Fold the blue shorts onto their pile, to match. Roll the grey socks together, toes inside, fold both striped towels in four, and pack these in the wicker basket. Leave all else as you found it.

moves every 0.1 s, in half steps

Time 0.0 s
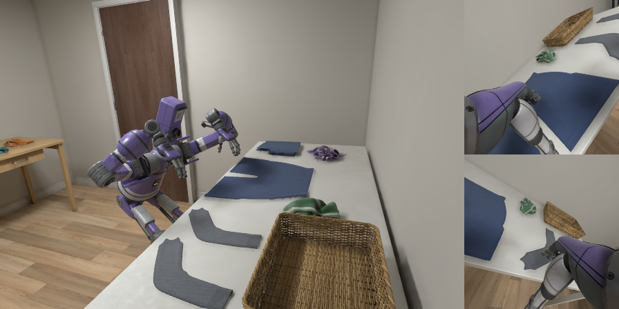C517 R429607546500600500578500438096t515488623i521606624m504606625r487607622e353600532 L486609625500600500422500562096t515512623i521394624m504394625r487393622e489598702

hold
R500496500 L500496500
R498484502e508496499 L498484500e504500489
R498470502e512488500 L496470503e505494485
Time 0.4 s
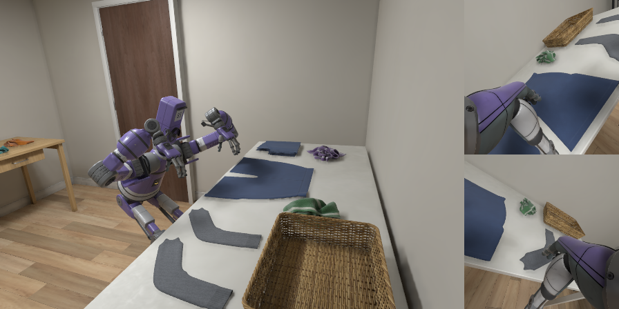C517 R429604546500600500578500438096t515488623i521606624m504606625r487607622e354599532 L486607625500600500422500562096t515512623i521394624m504394625r487393622e489598701

R498458502e513478502 L498458502e505484481
R498448500e511468504 L498450502500500498500e501474482
R498444500500500498500e509460506 L500446500e499468484
R500448500e503458508 L500448500e496464489
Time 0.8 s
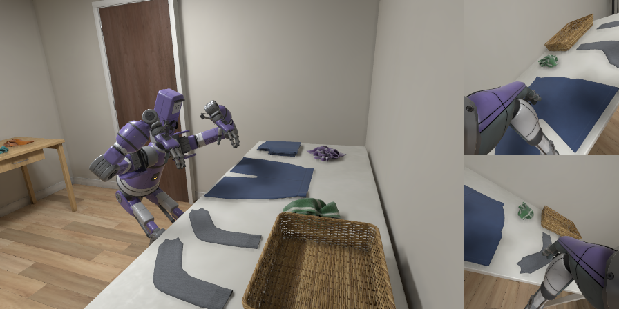C517 R429593546501600500578499438096t515488623i521606624m504606625r487607622e357593533 L485596625501600500422501562096t515512623i521394624m504394625r487393622e489593698

R500458500e499462506 L500456500e495466495
R500466500e499464506 L500464500e495470497
R500462500e501464506 L500464500e495470497
R500458500e499458506 L500458500e495466495
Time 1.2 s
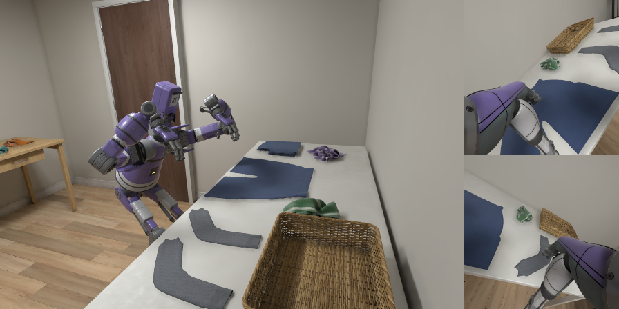C517 R429585546501600500578499438096t515488623i521606624m504606625r487607622e357585534 L485588625501600500422501562096t515512623i521394624m504394625r487393622e488586696

R500454500e499456508 L500454500e495462495
R500462500e499462506 L500462498e495468495
R502466500e501466506 L502466498e497470496
R502464500e501464506 L502464500e495472495
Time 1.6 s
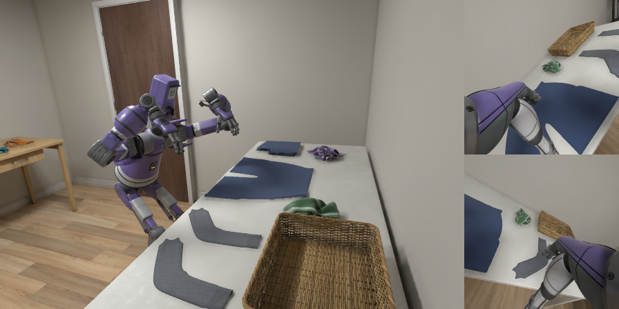C517 R429577546501600500578499438096t515488623i521606624m504606625r487607622e356577536 L486580625501600500422501562096t515512623i521394624m504394625r487393622e487579695

R502466500e501466506 L500466500e497472494
R500470500e503472504 L500470500e497478492
R500464498e503466506 L502464498e496474491
R502464498500500502500e503464504 L502464498500500502500e497472492
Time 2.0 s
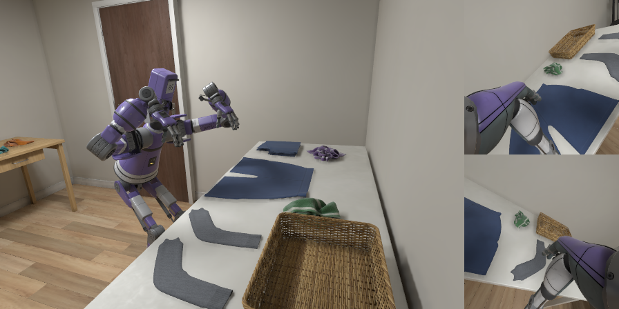C517 R429569546501600500578499438096t515488623i521606624m504606625r487607622e357570537 L486572625501600500422501562096t515512623i521394624m504394625r487393622e486574694

R502472498e499468504 L502472500e494474499
R502482500e498480502 L502482500e494480503
R502496500e500494500 Le499490504
L500500498
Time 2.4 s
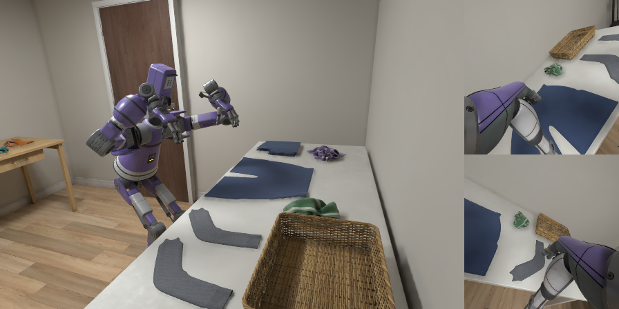C517 R429567546500600500578500438096t515488623i521606624m504606625r487607622e357566537 L486569625500600500422500562096t515512623i521394624m504394625r487393622e486570694

hold
L500500500
hold
B501501501
B506505508
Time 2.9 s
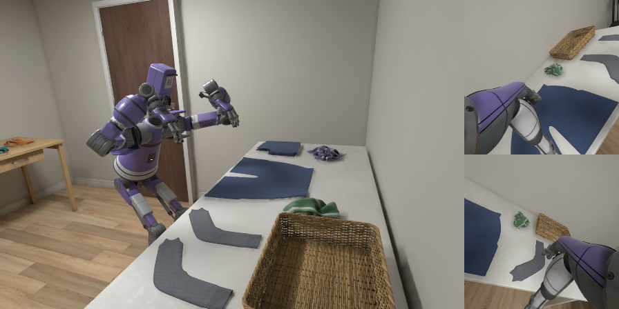C517 R430567546500600500578500438096t515488623i521606624m504606625r487607622e357566537 L486569625500600500422500562096t515512623i521394624m504394625r487393622e486570694

R500498500 B514512519
B523521532
B530528542
B536533550
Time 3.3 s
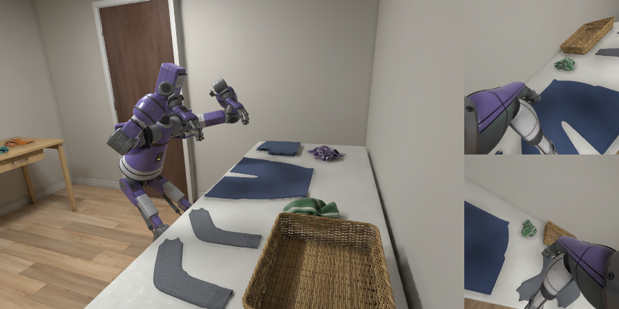C517 R454567554500600500584500446096t515488623i521606624m504606625r487607622e378566538 L503569638500600500416500554096t515512623i521394624m504394625r487393622e494570705

B538535553
B539536555
B537535552
B532530545
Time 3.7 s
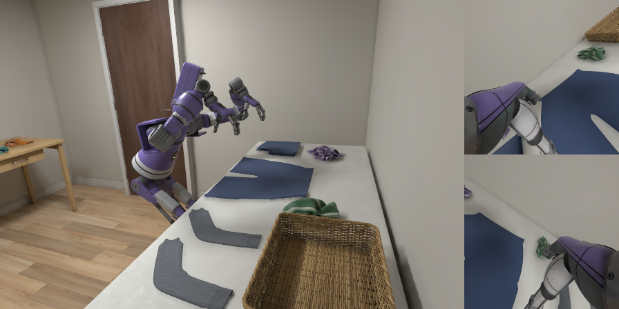C517 R492567572500600500591500459096t515488623i521606624m504606625r487607622e419566545 L527570663500600500409500541096t515512623i521394624m504394625r487393622e508570727

B526524537
B519517527
B510509515
hold
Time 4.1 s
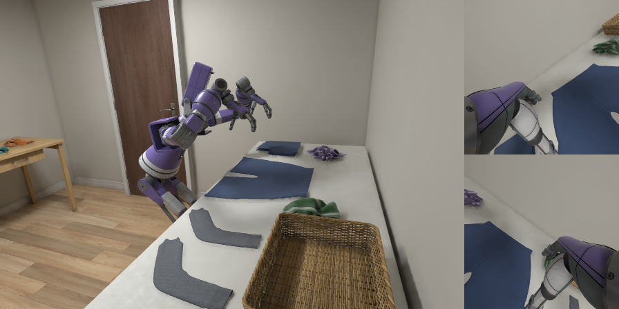C517 R507567582500600500594500466096t515488623i521606624m504606625r487607622e440566551 L537570675500600500406500534096t515512623i521394624m504394625r487393622e514570740

hold
hold
hold
hold
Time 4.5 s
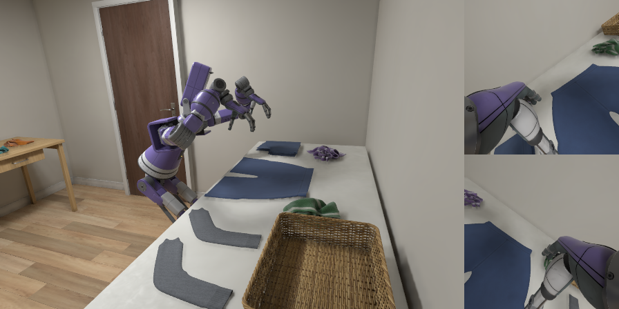C517 R506567581500600500594500465096t515488623i521606624m504606625r487607622e440566551 L535569674500600500406500535096t515512623i521394624m504394625r487393622e513570740

hold
hold
R498504500500494498500t500503501i500497501m500497500r500497500
R498508500500488498500t500508501i500492501m500491500r500491500e478502490
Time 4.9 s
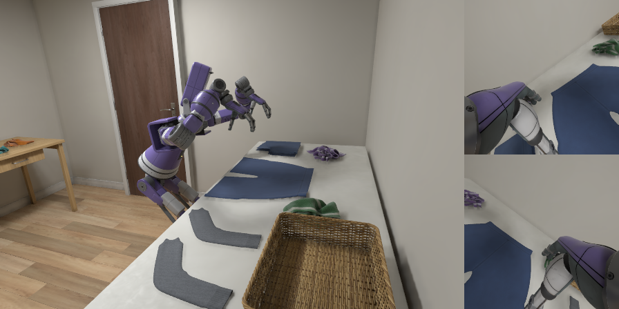C517 R506567582501600500595499468096t515489623i521604625m504605625r488605622e439566550 L535569674500600500406500535096t515512623i521394624m504394625r487393622e514570740

R498512500501480496500t500512501i500489501m500488500r500488500e469502487
R496514501501476494500t500512500i500488500m500488500r500488500e467508486
R496518501501472494500t500511500i500489500m500488500r500488500e469520485
R496518501501472494500t500512500i500489500m500488500r500488500
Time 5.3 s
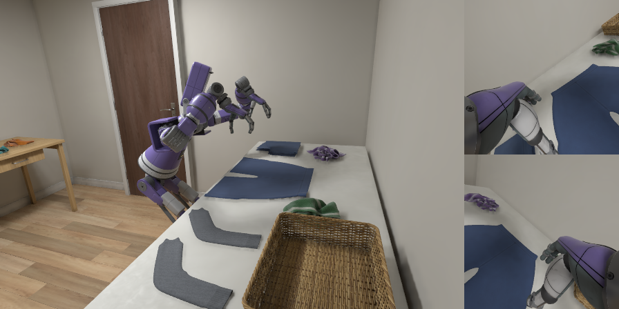C517 R505570582505600501599496485070t515504624i521589625m504589625r488589622e433568548 L535569674500600500406500535096t515512623i521394624m504394625r487393622e514570740

R496522501501472496500t500503500i500499500m500497500r500494500
R496518501501472494500t500512500i500495500m500498500r500496500
R496518501501472494500t500501500i500498500m500498500r500498500
R494518501501470494500t500504500i500496500m500495500r500496500
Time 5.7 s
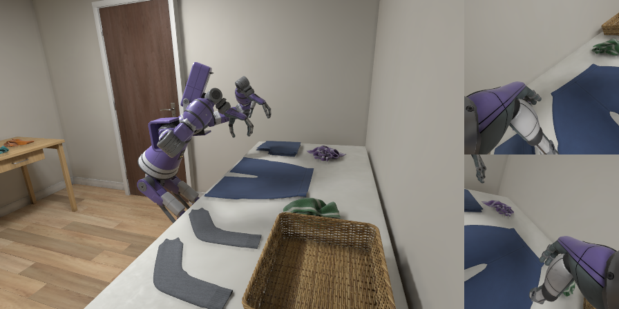C517 R505574582509600502599491505057t515512624i521584626m504585625r488584622e428573545 L535569674500600500406500535096t515512623i521394624m504394625r487393622e514570740

R496518501501470494500t500501500i500496500m500495500
R496518501501472494500t501512499i500494500m500498500e483526495
R496518501501472496500t502527495i500486498m500494499
R496518501501472496500t500503500i500497500m500498500
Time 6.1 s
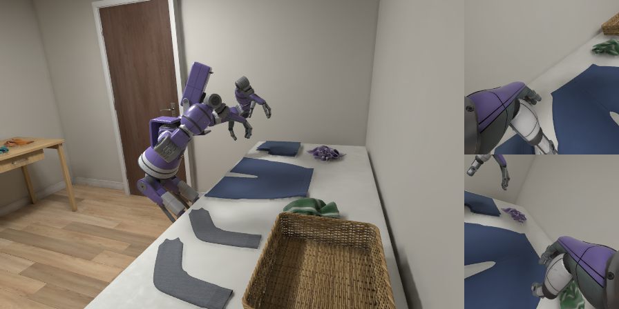C517 R504578582511599505596488525033t516528623i521574625m504579625r488581622e424577544 L535569674500600500406500535096t515512623i521394624m504394625r487393622e514570740

R496518499501474494500t499491501i500503500m500499500
R498514500499480496500e511542502
R498508502500488498500i500504500e547566514
Rm500501500e545556514
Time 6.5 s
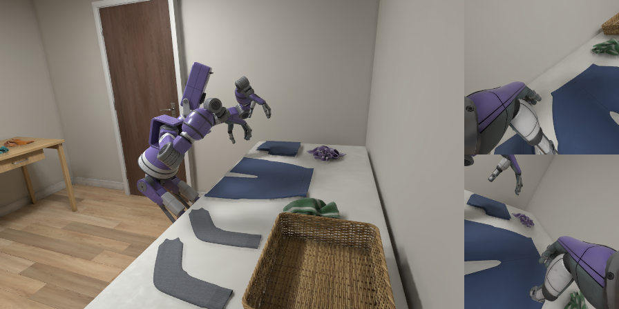C517 R504580583514599507592485537050t515514625i521580625m504580625r488581622e427586545 L535569674500600500406500535096t515512623i521394624m504394625r487393622e514570740

R500500498
hold
hold
hold
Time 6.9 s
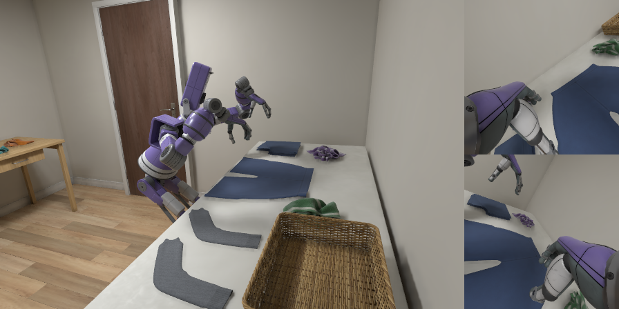C517 R503580582514599507592485537051t515514625i521580625m504580625r488581622e429588546 L535569674500600500406500535096t515512623i521394624m504394625r487393622e514570740

B500500499
B500503494
B500508483
B500514469
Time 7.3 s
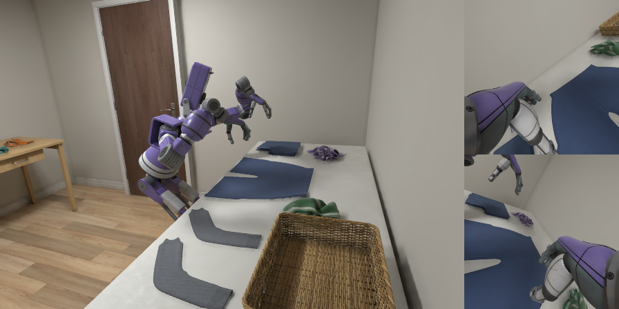C517 R501580581514599506593485534051t515514625i521580625m504580625r488581622e427588547 L536569672500600500407500537096t515512623i521394624m504394625r487393622e515570739

B501520456
B501526445
B502529437
B502533429
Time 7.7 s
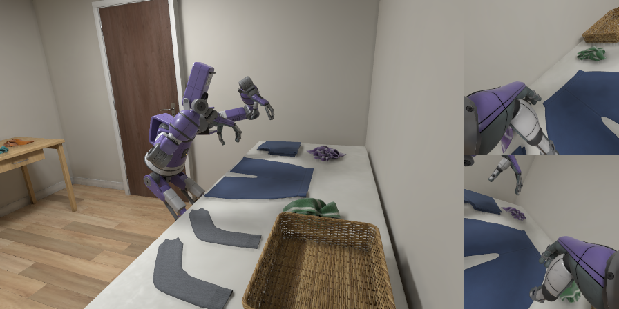C517 R489580576515599504597485519051t515514625i521580625m504580625r488581622e412588553 L538569660500600500415500552096t515512623i521394624m504394625r487393622e528570730

B503535423
B503537419
B503538418
B503537420
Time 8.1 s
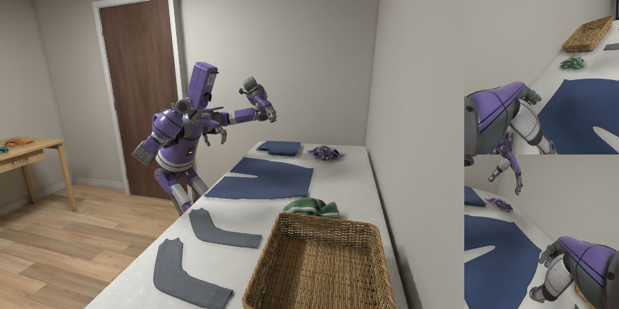C517 R472580573515599501599485496051t515514625i521580625m504580625r488581622e391588568 L539569643500600500429500570096t515512623i521394624m504394625r487393622e544570714

B503535424
B503533429
B502529437
B502525446
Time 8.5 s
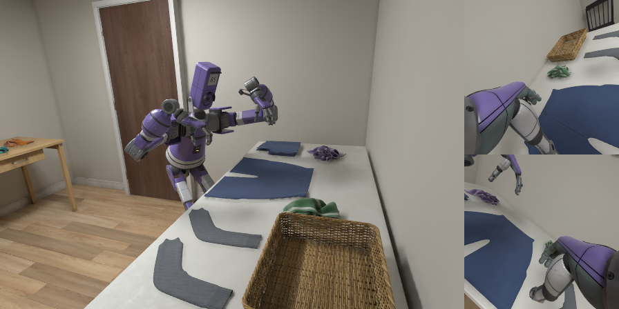C517 R457580573515599497596485477051t515514625i521580625m504580625r488581622e376588585 L536569629500600500444500583096t515512623i521394624m504394625r487393622e556570697

B501519457
B500514470
B500508483
hold
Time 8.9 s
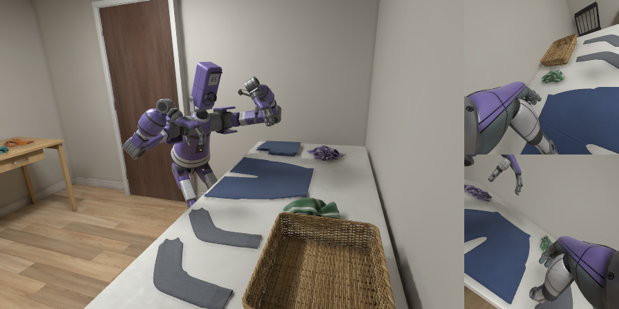C517 R451580574515599496594485469051t515514625i521580625m504580625r488581622e370588594 L534569624500600500450500587096t515512623i521394624m504394625r487393622e560570688

hold
R500502498
hold
hold
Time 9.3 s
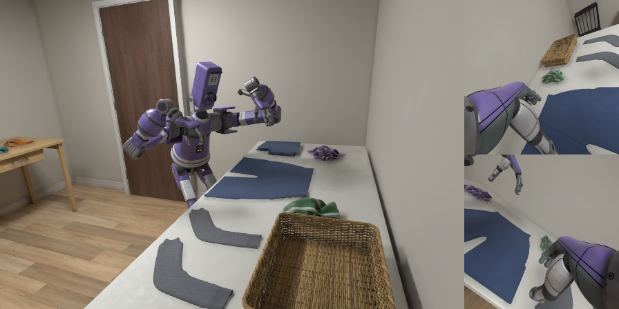C517 R451580574515599496594485470051t515514625i521580625m504580625r488581622e370588594 L534569624500600500450500587096t515512623i521394624m504394625r487393622e560570688

hold
hold
R506500497500506500500t500505500i500495500m500495500r500495500 L507500482500502500500t500495501i500505501m500505500r500505500e500492500
R511500496500514502500e504498497 L516502465500504500500t500490501i500510501m500511500r500511500e499486504
R517502495502522502500t500502500i500499500m500499500e515494493 L528506442498508498500t500489501i500512501m500512500r500512500e497476505
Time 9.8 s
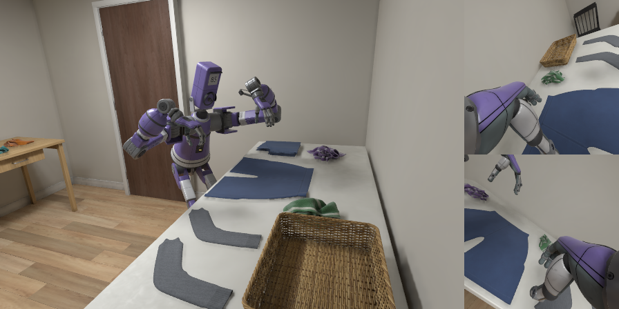C517 R452580573514599496593485466045t515517625i521577625m504577625r488577622e371588594 L536569620500600500452500587093t515507624i521400625m504398625r488398622e560568688

R521504492503528504500t501511498i500495499m500498499 L536508427496510499500t500487500i500512500m500512500r500512500e496476503
R525508489503530504500t500501500i500499500m500499500 L537512422496512499500t500488500i500511500m500512500r500512500e494488489
R525510489503532504500t500507499i500495500m500497500 L537516422496512499500t500488500i500511500m500512500r500512500e491502475
R523512492505532503500t500496501i500501501m500499501 L535522423498512498500t500487500i500512500m500512500r500512500e488508466
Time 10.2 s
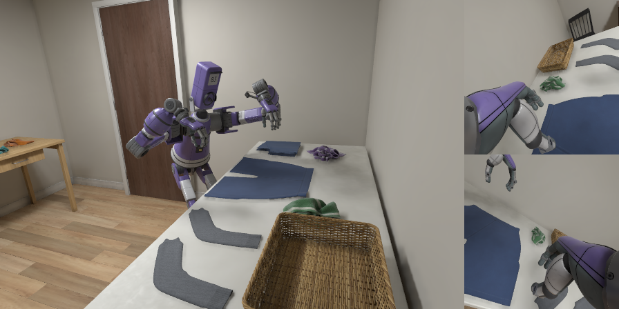C517 R457582572511599496584489446038t515522624i521574625m504575625r488576622e376587591 L543572605500600498459502591063t515492624i521414626m504414625r488414622e558565686

R519514493503532504500t500497500 L534526429498510498500t500499500i500503500m500504500r500506500
R519518493503532504500i500502500 L531530433496510499500t500489499i500505499m500502499r500505500
R519518493502532502500 L529530436496512499500t499500500i500502500m500502500r500502500
R517522495502530502500 L529536438496512499500t500496500i500505500m500505500r500504500
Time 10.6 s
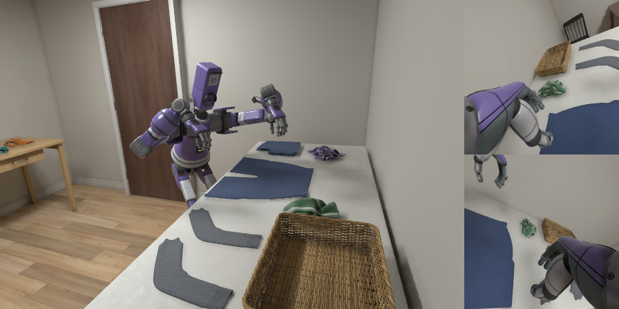C517 R461585570508600496569492428041t515519624i521575625m504575626r488576622e381586589 L550577591501600497466503594048t515483624i521422625m504420625r488421622e555568678

R515524493503530504500 L528540440496512499500t500498500
R515526495503532504500e515490495 L527542444496512499500t501493500i500504500m500501500
R513528496503532504500e514480498 L525542449498510498500t502477496i500512498m500505499
R511530496503532504500e512478498 L524544451498510498500t500497500i500502500m500501500
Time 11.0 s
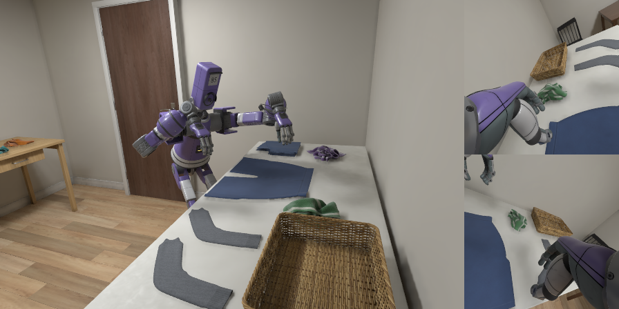C517 R463590569504600497551495414041t515519624i521575625m504575626r488576622e385585588 L555586579501600495474505596036t516476624i521427625m504424625r488424622e552572672

R509532496503530504500e509486496 L522546455496510499500t499505500i500497500
R508534497503530504500e509484496 L521550460496512499500
R508536497503532504500e511484496 L522550462496512499500
R506536497503532504500e516482497 L518550466496512499500i500499500
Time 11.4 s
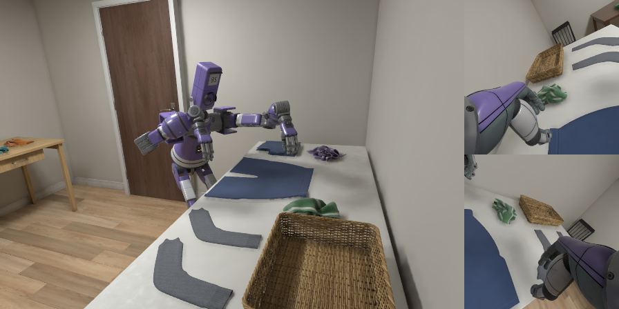C517 R465597568501600498531498405041t515519624i521575625m504575626r488576622e388581588 L560595570501600493482507598041t515480624i521425625m504425625r488424622e549576667

R504540499504530501500e512488498 L517556469498510500500
R502552500502526502500e504490499 L517562471498510500500
R500568500500520502500e500504500 L515576471500512500500
R500582498500516500500e496524501 L514586475500510498500
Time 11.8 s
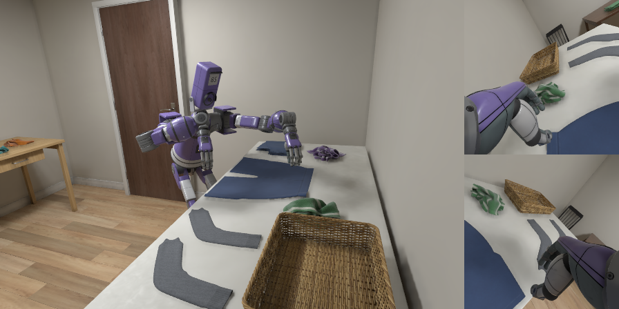C517 R466608568500600500513500401041t515519624i521575625m504575626r488576622e389580587 L563609564500600492490508599041t515481624i521425625m504425625r488424622e545580661

R500588500500512500500 L511588480500508498500
R498584500500510500500 L510582486498508500500
R500572502500508500500 L508568488498508500500
R500554500500508500500 L505550493
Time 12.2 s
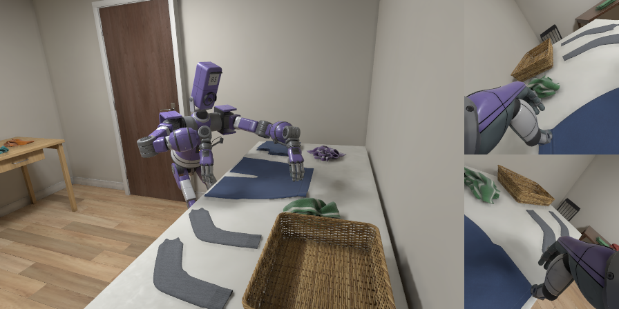C517 R465625568500600500505500400041t515519624i521575625m504575626r488576622e389587588 L565625561500600491496509600041t515481624i521425625m504425625r488424622e541587658

R500540500 L501538496500502500500
R500520500 L504520499
hold
L500500500
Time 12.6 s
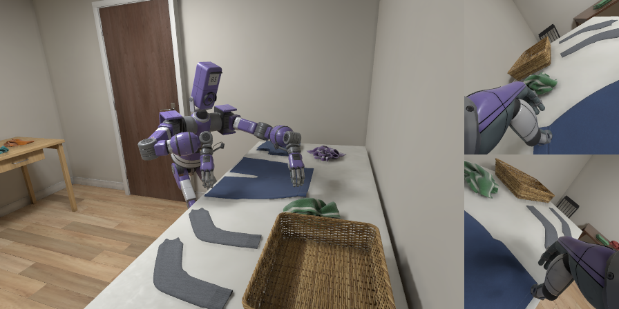C517 R465630568500600500503500400041t515519624i521575625m504575626r488576622e389589588 L566631560500600491497509600041t515481624i521425625m504425625r488424622e540589656

hold
R500500500
R502504502500502500500 L500504502
R507508505 L501508504502500500500
R510514508500502500500 L503516506504498499500
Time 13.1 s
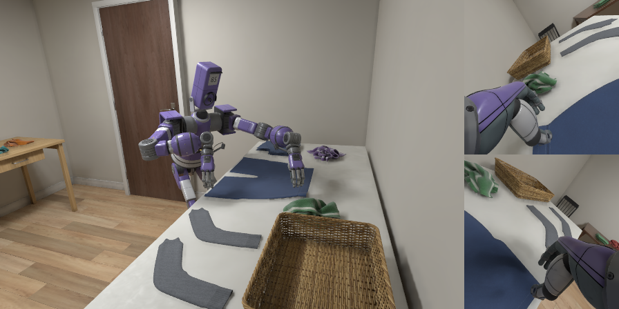C517 R466631569500600500502500400041t515519624i521575625m504575626r488576622e390590588 L566632561500600492497508600041t515481624i521425625m504425625r488424622e540589657

R512520510498502500500 L503520506504496499500
R510526510 L503524508504494501500
R510526510498502500500 L503524506
R505526507500504498500 L501526504502496500500
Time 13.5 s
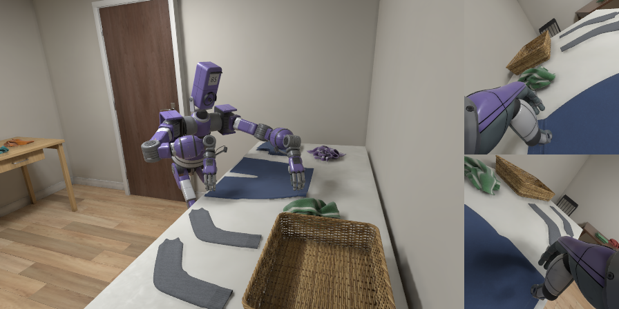C517 R468636571500600498500498400041t515519624i521575625m504575626r488576622e393592588 L566637562500600494494505600041t515481624i521425625m504425625r488424622e540591657

R503528504 L500528502504496499500
R500526500500502500500 L500526502
R502522500 L500522500
R502516500 L500516500
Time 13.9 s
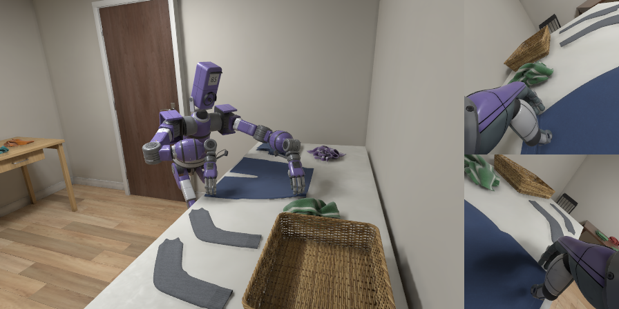C517 R469641571500600498499498400041t515519624i521575625m504575626r488576622e394595588 L567642562500600496492504600041t515481624i521425625m504425625r488424622e539593657

R500512500 L500512498
R498506500
L500502500
hold
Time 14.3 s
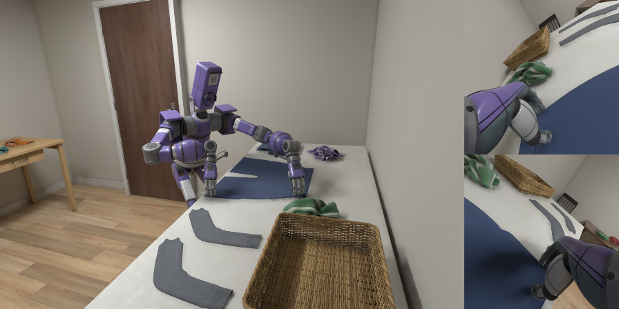C517 R469643571500600498499498400041t515519624i521575625m504575626r488576622e393596589 L566643562500600496492504600041t515481624i521425625m504425625r488424622e538594656

hold
hold
R500502500 L500502500
R500504500 L500504500
L500504500
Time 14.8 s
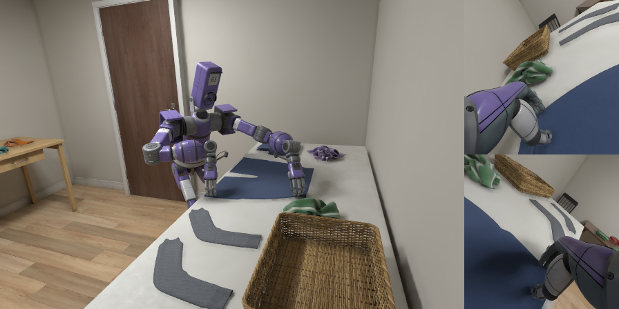C517 R469643571500600498499498400041t515519624i521575625m504575626r488576622e393596589 L567643562500600496492504600041t515481624i521425625m504425625r488424622e538594656

R500504500 L500502500
L500502500
hold
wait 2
R502504500 L500504500
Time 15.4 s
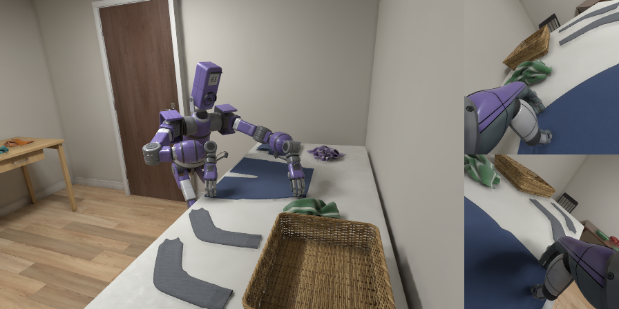C517 R469644571500600498499498400041t515519624i521575625m504575626r488576622e393596589 L567644562500600496492504600041t515481624i521425625m504425625r488424622e538594656

R502508500 L500508500
R500510500 L500510500
L500508500
R500506500 Lt501501501
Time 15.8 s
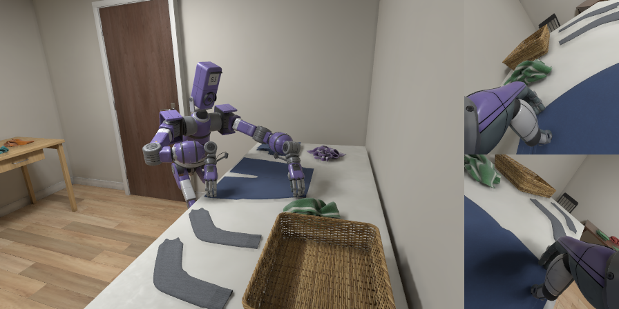C517 R469644571500600498499498400041t515519624i521575625m504575626r488576622e393596589 L566644562500600496492504600041t514481624i521425625m504425625r488424622e538595656

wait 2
Rt500499501 L500508500
Rt500500501i500499500m500498500r500499500 Lt501500500m500501500r500501500
Rt500504500i500495500m500494499r500495500 Lt501495500i500504500m500505500r500505500
Rt500505500m500494500 L500506500
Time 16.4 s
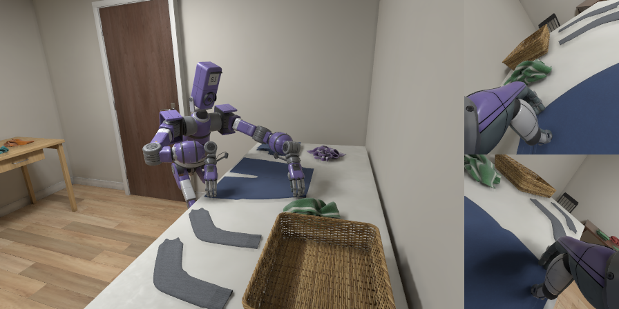C517 R469644571500600499499499400039t515519625i521574625m504573625r488575622e394596589 L566644562500600496492504600040t514481624i521425625m504426625r488425622e538594656

R498504498i500495500m500495500r500495500 Li500504500m500505500r500505500
Rt501505500i500495500m500495500r500495500 Lt501495500i500504500m500505500r500505500
Rt501505500i500495500m500495500r500495500 Lt500495500i500504500m500505500r500505500
Rt500505500i500495500m500495500r500495500 Lt500494500i500504500m500505500r500505500
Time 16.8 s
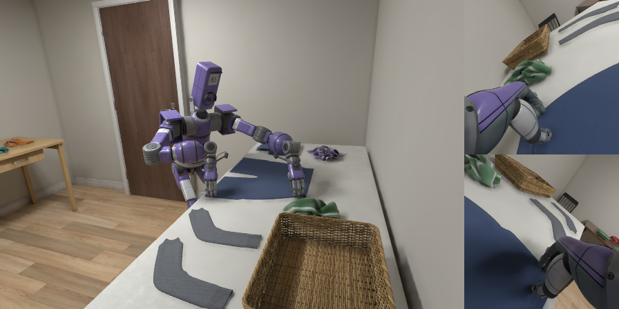C517 R469644571500600499499499400030t515522625i521567625m504566625r488568622e393596589 L566644562500600496492504600032t515478625i521431625m504432625r488432622e538594656

Rt500506500i500495500m500495500r500495500 Lt500494500i500504500m500505500r500505500
Rt500506500i500495500m500495500r500495500 Lt501493499i500504500m500505500r500505500
Rt500507500i500495500m500495500r500495500 Lt501492499i500504500m500505500r500505500
Rt500508499i500494500m500495500r500495500 Lt501492499i500504500m500505500r500505500
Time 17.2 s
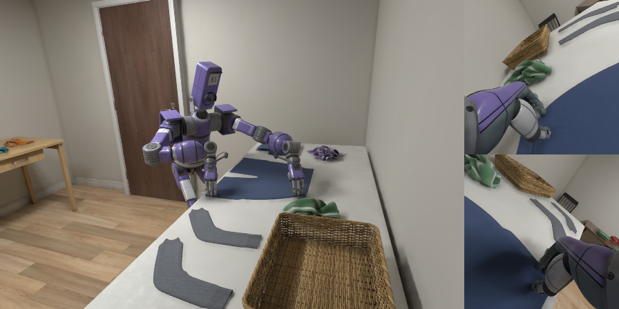C517 R469644571500600499499499400021t515525625i521562626m504561626r488562622e393596589 L566644562500600496492504600024t515475625i521435625m504438625r488438622e538594656

R500506498t500508499i500494500m500494500r500495500 Li500504500m500505500r500505500
Rt500509499i500494500m500494500r500495500 Lt500494500i500504500m500505500r500505500
Ri500493499m500494499r500495500 Lt500494500i500505500m500506500r500505500
Rt500507499i500492499m500494499r500495500 Lt500498500i500505500m500506500r500505500
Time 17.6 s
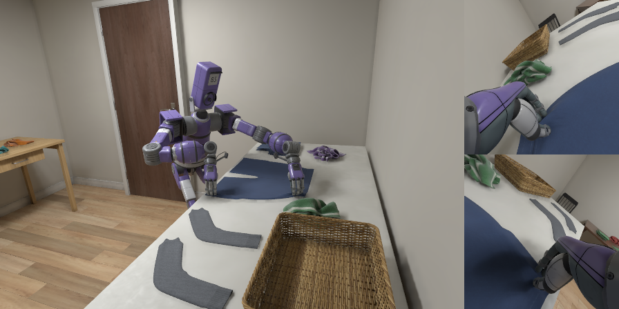C517 R469644571500600498499498400008t515533625i521556626m504555626r488556622e393596589 L566644562500600496492504600015t515472625i521440625m504443626r488444622e538594656

Rt500506499i500493499m500494499r500494500 Li500505500m500506499r500506500
Rt500506500i500494499m500495500r500494500 Li500505500m500506499r500506500
Ri500494499m500494500r500494500 Lt500498499i500505500m500506499r500506500
Rt500504499i500496499m500498499 Li500505500m500505500
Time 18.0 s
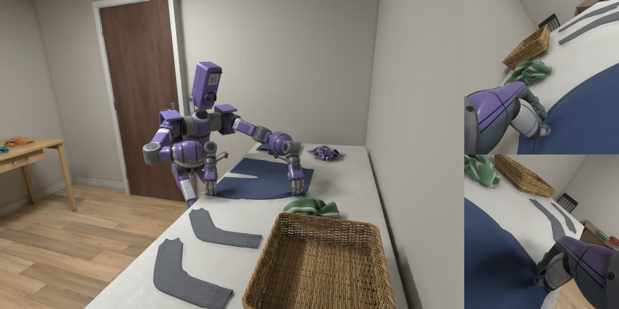C517 R469644571500600498499498400001t515535625i521551626m504551627r488549622e393596589 L566644562500600496492504600009t515472625i521446626m504450625r487450622e538594656

Rt501521492i498487495m501492496 Li500505499m500504500
Rt503535483i497480490m501488493 Li500506499
Rt505542477i497476487m501485492 Lt501486497i500506498m500503498
Lt503471490i499513494m501507496
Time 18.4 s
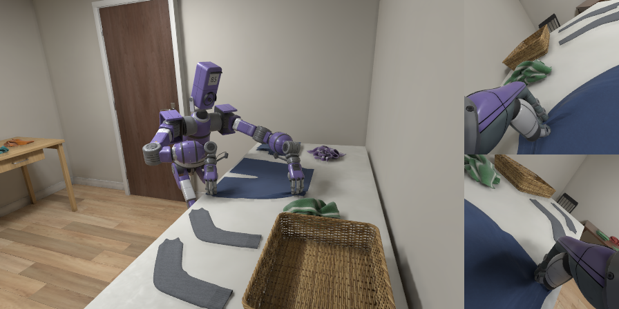C517 R469644571500600498499498400000t515542623i521547625m504548625r488547622e393596589 L566644562500600496492504600004t515472625i521452625m504453625r488452622e538594656

Rt505535480 Lt505459481i498520489m501511493
Lt505460480i497520489
Li495518490
R500500502 L500500500i497520489m501512493
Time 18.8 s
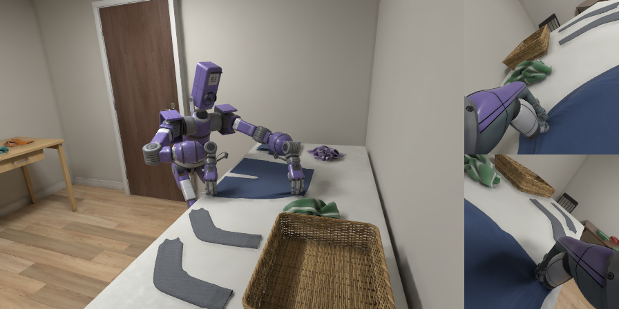C517 R469644571500600498499498400000t515543623i521549625m505549626r488547622e393596589 L566644562500600496492504600000t515467624i521452625m505453625r488453622e538595656

R501490504 L500492502498502500500t506460480i497522488
R501476508 L503480506496504499500
R504458511498500500500 L504466511492504499500i497523488
R507450517e511464492 L504458513490506500500
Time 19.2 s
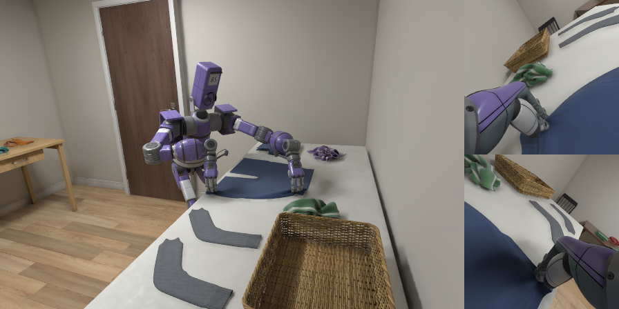C517 R469640572500600498499498400000t515543623i521548625m505549626r488547622e394595588 L567640563501600493494507600000t515464624i522451625m503453625r488453622e542595660

R508448521498500500500e515450491 L505458517490508500500t505462480i496525487
R509450525498500500500e519444493 L507460519490508502500t505462480
R511452528498500500500e521448494 L508462521490508502500
R512454530498500500500e522450496 L508466523490508500500t505461479
